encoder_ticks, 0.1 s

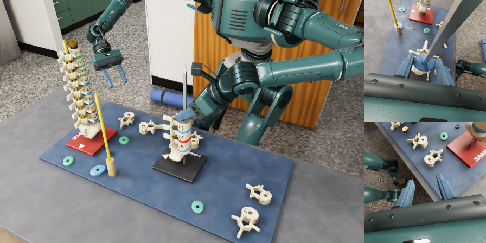R joints 81 58 -101 88 -46 55 -83, 481 -202 118, 0 72 -70, 100 1 0, 48. L joints 107 73 -115 111 -59 42 -43, 470 227 222, 32 -64 -70, -90 -44 0, 46. Torso joints 379. Base. Camera 862 756 701, -46 -64 -61, -81 59 0
2967,2707,899,3048,1530,2672,1106,48,3263,2883,745,3310,1378,2526,1562,46,379,0,0,2048

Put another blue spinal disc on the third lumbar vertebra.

2966,2707,899,3048,1530,2672,1105,48,3244,2879,742,3307,1375,2508,1551,36,379,0,0,2048
